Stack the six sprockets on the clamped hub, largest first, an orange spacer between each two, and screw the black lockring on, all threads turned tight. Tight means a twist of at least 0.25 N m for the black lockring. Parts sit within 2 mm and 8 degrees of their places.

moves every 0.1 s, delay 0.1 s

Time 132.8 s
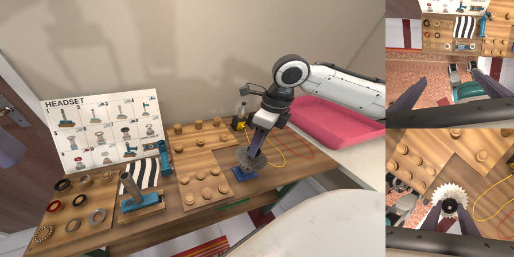C540 R553590325501600499588500548042e618541295 L438528262500600500589500546128e395483204

R499500501502555500500
R499500501502555500500
R499500501501555500500
R499500501501554500500
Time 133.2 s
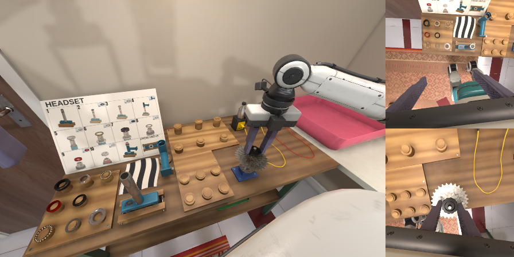C540 R553590325500600500597500477042e619541294 L438528262500600500589500546128e395483204

R499500501501554500500
R499500501500555500500
R500500501500555500500
R500500501500555500500
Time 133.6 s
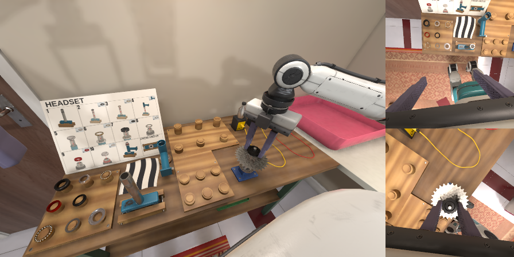C540 R553590325500600500550500413042e619541295 L438528262500600500589500546128e395483204

R500500501500555500500
R500500501500551500500
R500500500500532500500
hold
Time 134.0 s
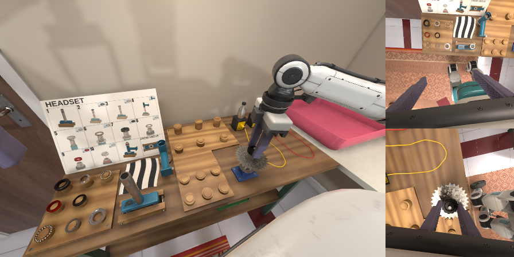C540 R553590325500600500484500401042e619541295 L438528262500600500589500546128e395483204

R500500500
hold
R500500500500500500511
hold
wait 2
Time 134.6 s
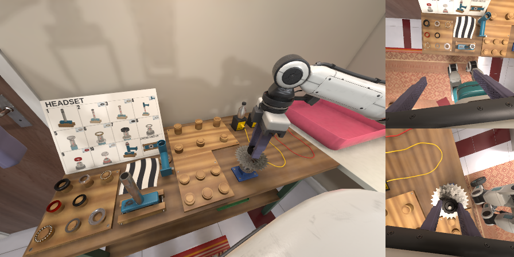C540 R553590325500600500483500402053e619541295 L438529262500600500589500546128e395483204

R500500500500496500500
R500500500500477500500
R500500500500457500500
R500500500500447500500
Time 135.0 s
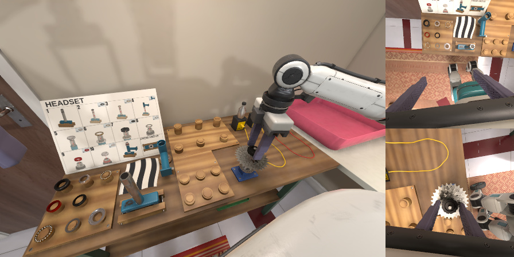C540 R553590325500600500516500401053e619541295 L438529262500600500589500546128e395483204

R500500500500445500500
R500500500500446500500
R500500500500446500500
R500500500500445500500
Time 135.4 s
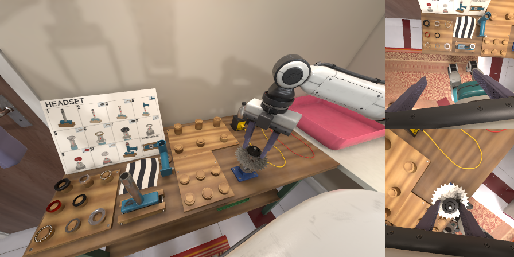C540 R552590325500600500589500453053e619541295 L438529262500600500589500546128e395483204

R500500500500445499500
R500500500500446499500
R500500500500446500500
R500500500499445500500
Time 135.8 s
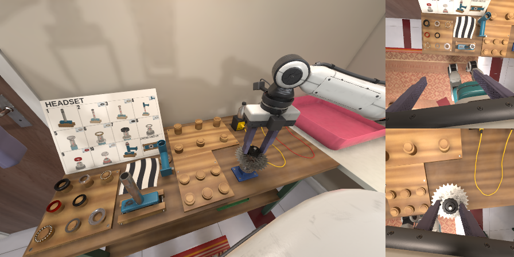C540 R552590325500600500594500533053e619541295 L438529262500600500589500546128e395483204

R500500500500445500500
R500500500500446500500
R501500500500446500500
R500500500500445500500
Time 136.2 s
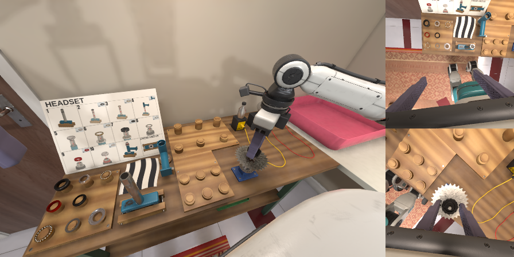C540 R552590325500600500549500587053e619541295 L438529262500600500589500546128e395483204

R500500500500445500500
R500500500500445499500
R500500500500446500500
R500500500500446500500
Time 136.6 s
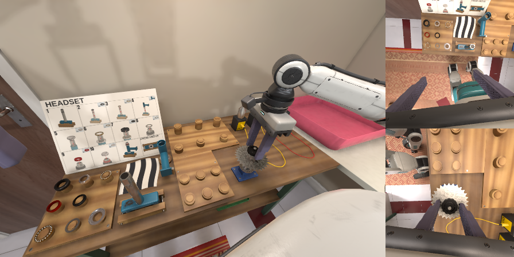C540 R552590325500600500469500595053e618542295 L438529262500600500589500546128e395483204

R500500500500446500500
R500500500500445500500
R500500500500445500500
R500500500500446500500
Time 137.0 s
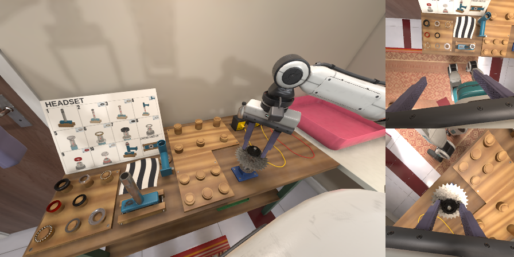C540 R553590325500600500409500542053e618542295 L438529262500600500589500546128e395483204

R500500500500446500500
R500500500500445500500
R500500500500445500500
R500500500500446500500
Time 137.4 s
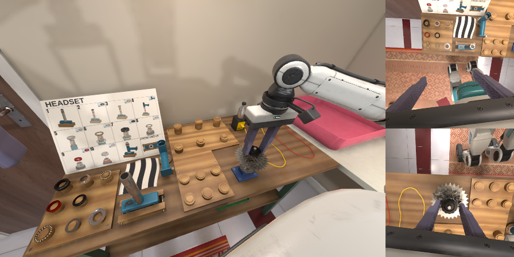C540 R553590325500600500412501453053e618542295 L438529262500600500589500546128e395483204

R500500500500449500500e500498501
R500500500500468500500
R500500500500489500500
hold
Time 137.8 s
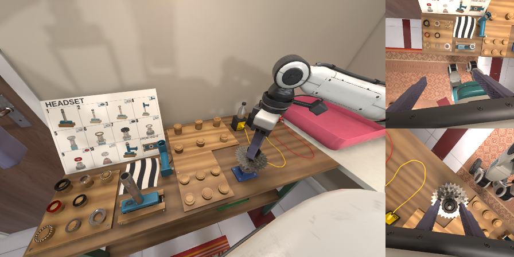C540 R552591325500600500436501423053e619542295 L438529262500600500589500546128e395483204

R500500500500500500479
hold
hold
hold
hold
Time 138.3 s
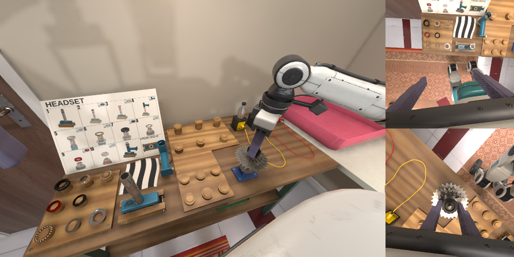C540 R553591325500600501436501423042e619542295 L438529262500600500589500546128e395483204

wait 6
R500500499
hold
hold
R500500499500523500500
R500500499500546500500
R500500499500554500500
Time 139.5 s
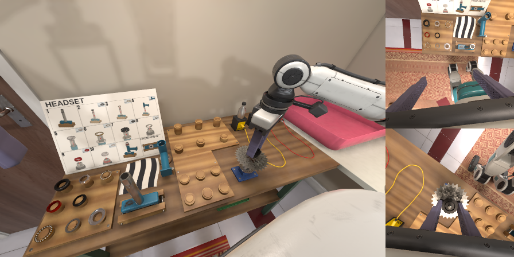C540 R553591325501600500415501448042e618542295 L438529262500600500589500546128e395483204

R500500499500555500500
R499500499500555500500
R499500499500555500500
R499500499500555500500
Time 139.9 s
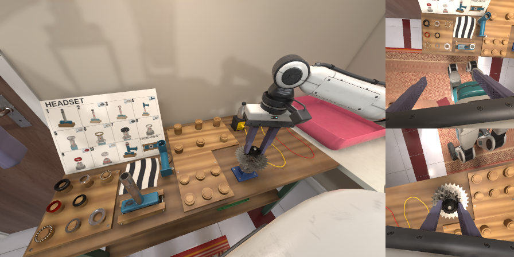C540 R553591325501600500404501527042e618542295 L438529262500600500589500546128e395483204

R499500499501555500500
R499500499501556500500
R499500499500556501500
R499500499500555501500
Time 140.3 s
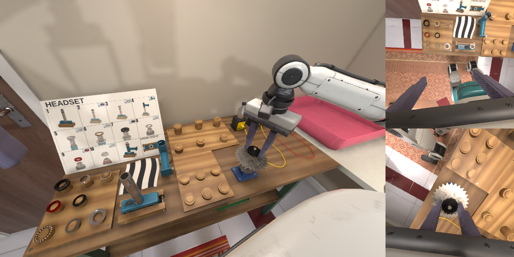C540 R553591325501600500455500589042e618542295 L438529262500600500589500546128e395483204

R498500499500555501500
R498500499501555500500
R498500500501555500500
R498500500501555501500
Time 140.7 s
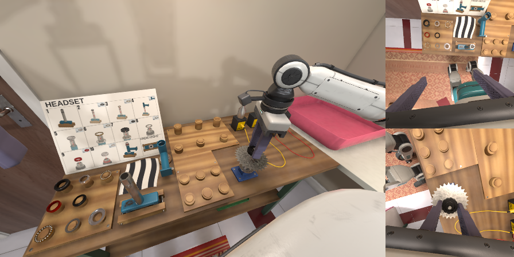C540 R553591325501600500534500594042e618542295 L438529262500600500589500546128e395483204

R498500500501555501500
R499500500501555500500
R499500500501555500500
R499500500501556500500
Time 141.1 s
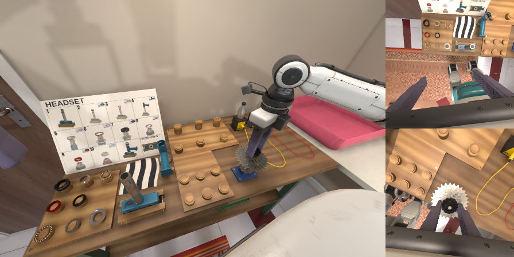C540 R553591325501600499592500539042e618542295 L438529262500600500589500546128e395483204

R499500500501555500500
R499500500501555500500
R499500500501555500500
R499500500500555500500e500498501
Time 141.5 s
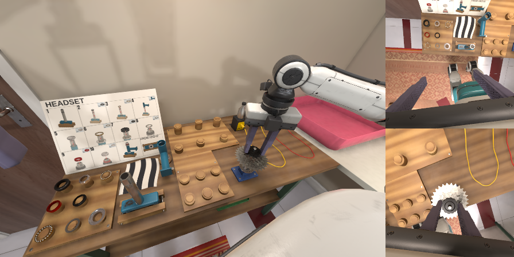C540 R553591325500600500591500458042e619542295 L438529262500600500589500546128e395483204

R499500500500554500500
R500500500500554500500
R500500500500555500500
R500500500500555500500
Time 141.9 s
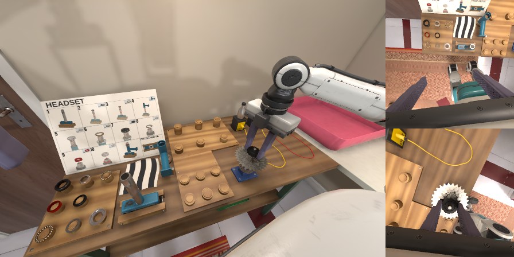C540 R553591325500600500532500405042e619542295 L438529262500600500589500546128e395483204

R500500500500551500500
R500500500500532500500
hold
hold
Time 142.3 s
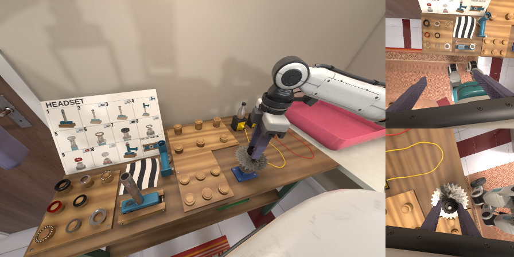C540 R553591325500600500484500401042e619542295 L438529262500600500589500546128e395483204

hold
R500500499500500500511
hold
hold
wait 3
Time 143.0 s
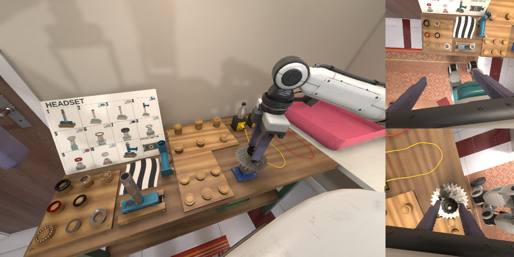C540 R553591325500600500484500401053e619542295 L438529262500600500589500546128e395483204

R500500501500488500500
R500500501500466500500
R500500500500451500500
R500500500500446500500
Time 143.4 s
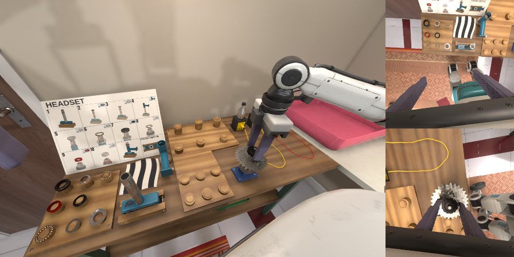C540 R553591325500600500517500401053e619542295 L438529262500600500589500546128e395483204

R500500500500445500500
R500500500500446500500
R500500500500446500500
R500500500500445500500
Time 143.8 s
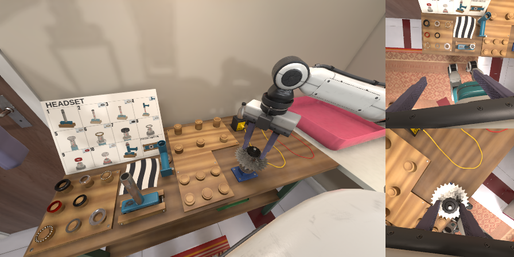C540 R552591325500600500583500445053e619542295 L438529262500600500589500546128e395483204

R500500500500445500500
R500500500500446500500
R500500500500446499500
R500500500500445499500
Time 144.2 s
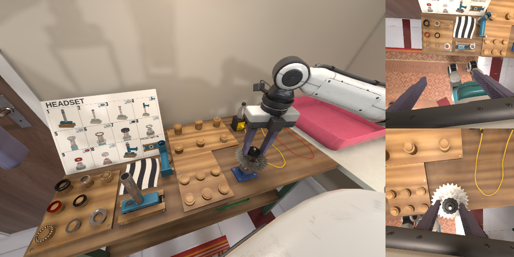C540 R552591325500600500594499533053e619542295 L438529262500600500589500546128e395483204

R500500500500445500500
R500500500499446500500
R500500500499446500500
R500501500500445500500
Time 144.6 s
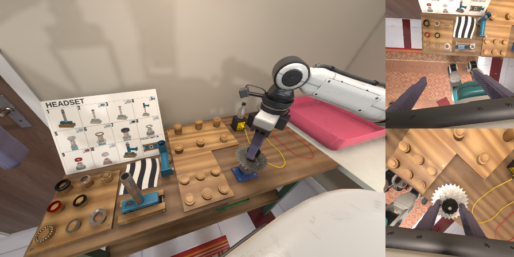C540 R552591325500600500549500587053e618543295 L438529262500600500589500546128e395483204

R500500500500445500500
R500500500500446500500
R500500500500446500500
R500500500500445500500
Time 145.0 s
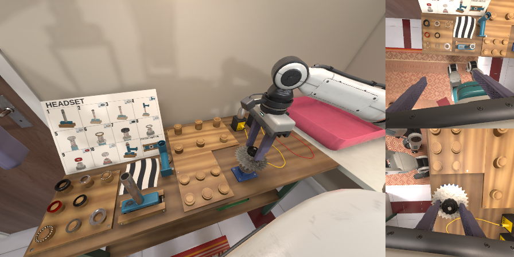C540 R552591325500600500460500592053e618543295 L438529262500600500589500546128e395483204

R500500500500445500500
R500500500500446500500
R500500500500446500500
R500500500500445500500
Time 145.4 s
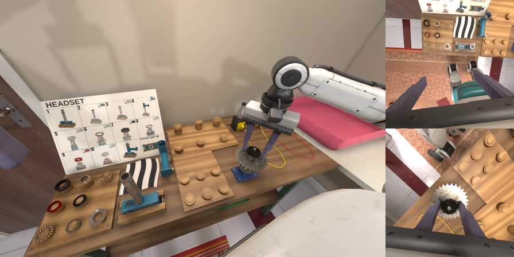C540 R552591325501600500409501542053e618543295 L438529262500600500589500546128e395483204

R500500500500445500500
R500500500500445500500
R500500500500446500500
R500500500500446500500
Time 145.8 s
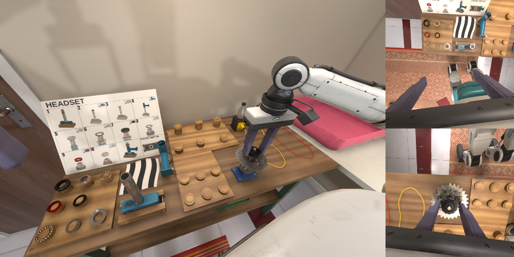C540 R552591325501600500412501453053e618543295 L438529262500600500589500546128e395483204

R500500500499458500500
R500500500499479500500
hold
hold
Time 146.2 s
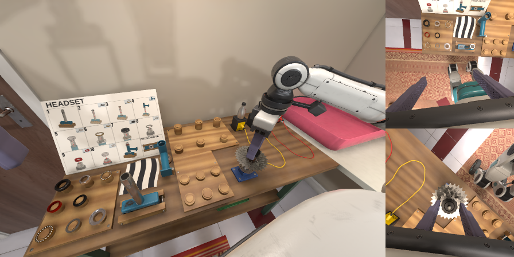C540 R552591325501600500437500423053e618544295 L438529262500600500589500546128e395483204

R500500500500501500479
hold
hold
hold
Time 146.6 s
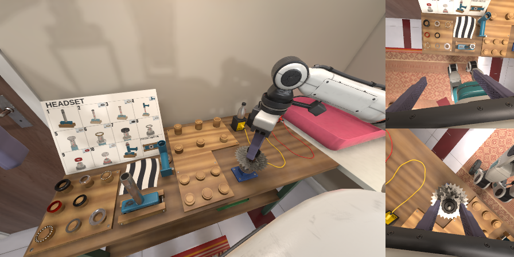C540 R553591325501600500436500423045e618544295 L438529262500600500589500546128e395483204

hold
hold
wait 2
R500500499500521500500
R500500499501543500500
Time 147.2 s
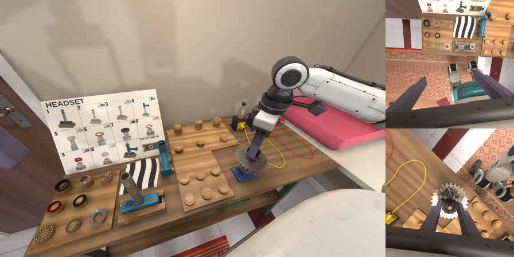C540 R553591325501600500421500438042e618544295 L438529262500600500589500546128e395483204

R500500499501552500500e502495499
R499500499500553500500
R499500499500553500500
R499500499500553500500
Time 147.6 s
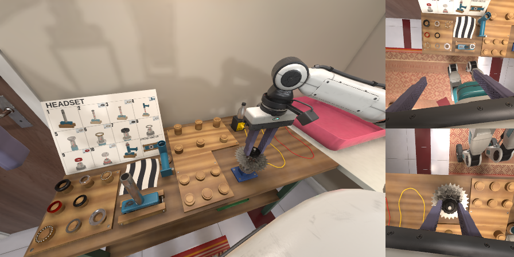C540 R553592325501600500401501512042e618543295 L438529262500600500589500546128e395483204

R499500499500553500500
R499500499501553500500
R499500499501553500500
R499500499500553500500
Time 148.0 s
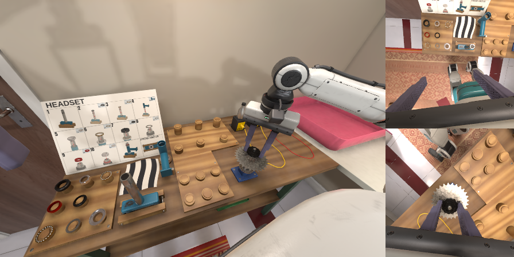C540 R553592325501600500431500573042e619543295 L438529262500600500589500546128e395483204

R499500499500553501500
R499500499500553501500
R499500499500553500500
R499500500501553500500
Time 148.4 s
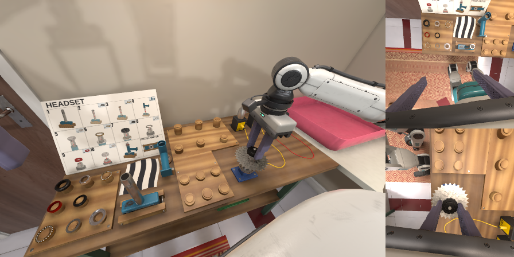C540 R553592325501600500503500600042e618543295 L438529262500600500589500546128e395483204

R499500500501553500500
R499500500501553500500
R499500500501553500500
R499500500501553500500
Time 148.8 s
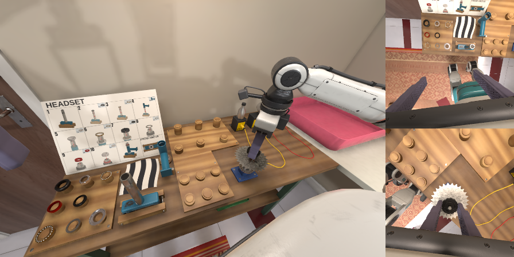C540 R553592325501600499580500561042e618543295 L438529262500600500589500546128e395483204

R499500500501553500500
R499500500501552500500
R499500500501552500500
R499500500501553499500
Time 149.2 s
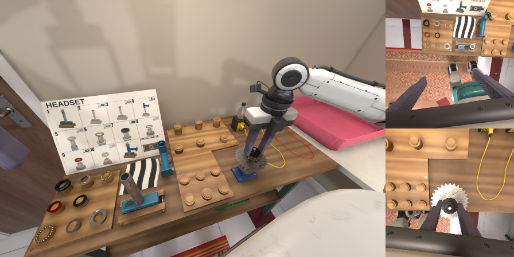C540 R553592325500600500600500497042e619542294 L438529262500600500589500546128e395483204

R499500500501553499500
R499500500500553500500
R499500500500553500500
R499500500500549500500
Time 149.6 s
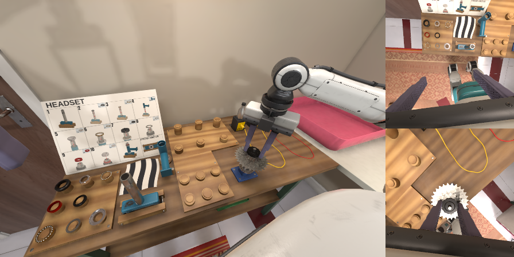C540 R553592325501600500561500421042e618543295 L438529262500600500589500546128e395483204

R499500500500530500500
R500500500500512500500
hold
hold
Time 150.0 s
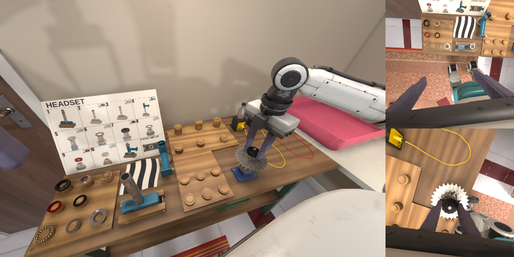C540 R552592325501600500547500412042e618543295 L438529262500600500589500546128e395483204

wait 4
R501500501
hold
hold
R501500501500502500514
hold
hold
hold
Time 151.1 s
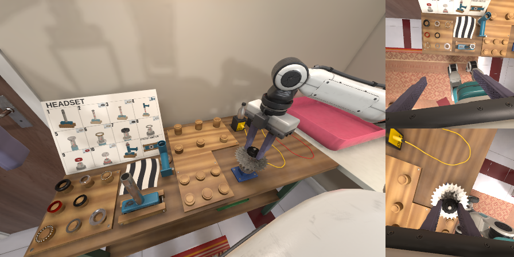C540 R553592325500600500546500411056e619543295 L438529262500600500589500546128e395483204

hold
hold
R500497499500500500534
R500491499
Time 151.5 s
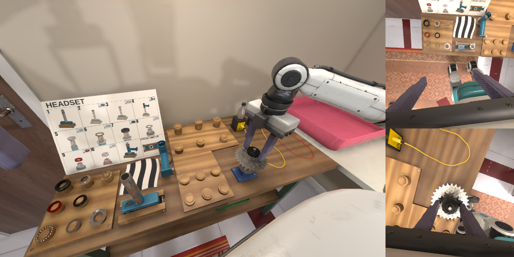C540 R553591325501600500546500411087e619543295 L438529262500600500589500546128e395483204

R500481501501500500500
R500469504e491505513
R499465515503500500500e487504518
R498471533508500500500e488498517
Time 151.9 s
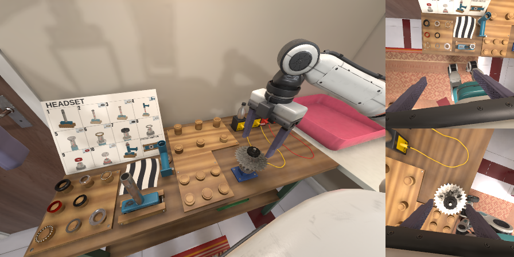C540 R553579328500600503545502411090e615544299 L438529262500600500589500546128e395483204

R498478544511500500500e488495515
R499482545511500500500e489497513
R499487537510500500500e492499509
R499492525507500500500e496498505
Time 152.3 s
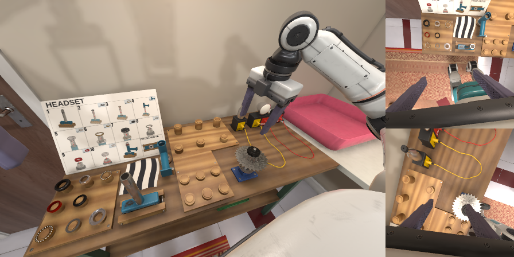C540 R552571346500598517545515412090e610542305 L438529262500600500589500546128e395483204

R500496513504500500500
R500498505
hold
hold
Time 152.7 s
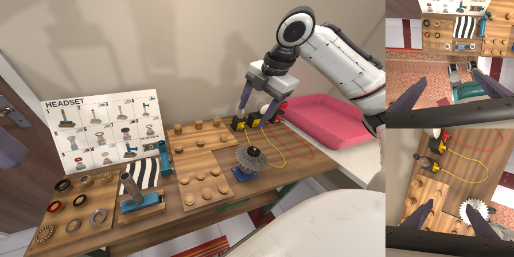C540 R552570349500598521545519413090e610542306 L438529262500600500589500546128e395483204

hold
hold
hold
R499501500
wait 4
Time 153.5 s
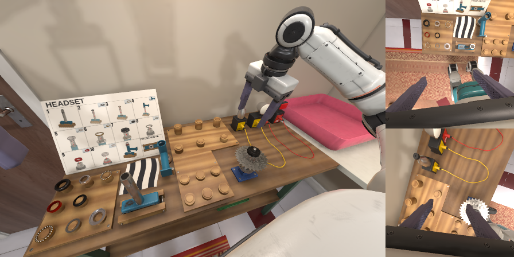C540 R552570349500598521545519413090e610542306 L438529262500600500589500546128e395483204

hold
hold
hold
hold
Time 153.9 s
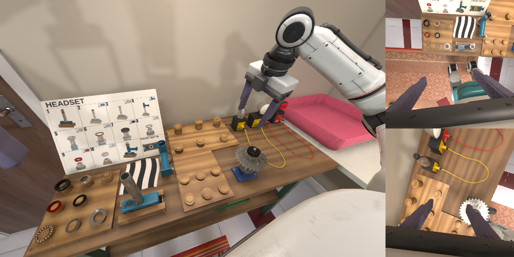C540 R552570349500598521545519413090e610542306 L438529262500600500589500546128e395483204

hold
hold
hold
hold
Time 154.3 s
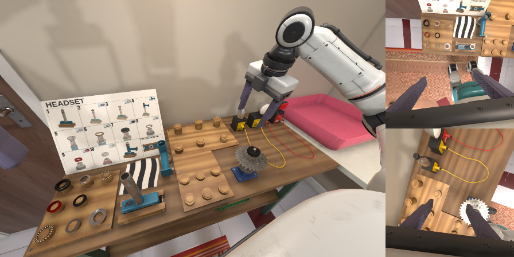C540 R552570349500598521545519413090e610542306 L438529262500600500589500546128e395483204

done
